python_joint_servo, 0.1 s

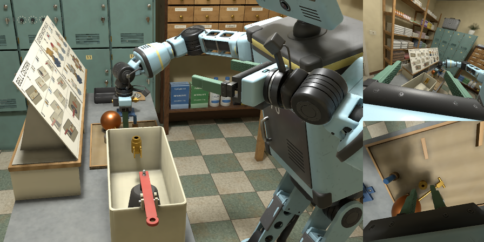R joints 93 68 -96 79 -91 71 -162, 473 -513 72, 0 1 -100, 10 99 1, 35. L joints 59 86 -14 130 -44 31 -24, 398 228 534, 51 -86 -7, -86 -51 4, 110. Torso joints 480. Base. Camera 685 921 798, -27 -86 -44, -96 28 3
right.servo_j([1.621, 1.178, -1.680, 1.386, -1.592, 1.233, -2.825])
right.gripper.move(0.035)
left.servo_j([1.026, 1.500, -0.245, 2.261, -0.774, 0.543, -0.423])
left.gripper.move(0.110)
torso.move(0.480)
base.move(0.000, 0.000, 0.000)

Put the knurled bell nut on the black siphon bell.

right.servo_j([1.611, 1.170, -1.684, 1.377, -1.600, 1.225, -2.822])
left.servo_j([1.027, 1.499, -0.246, 2.261, -0.777, 0.544, -0.421])
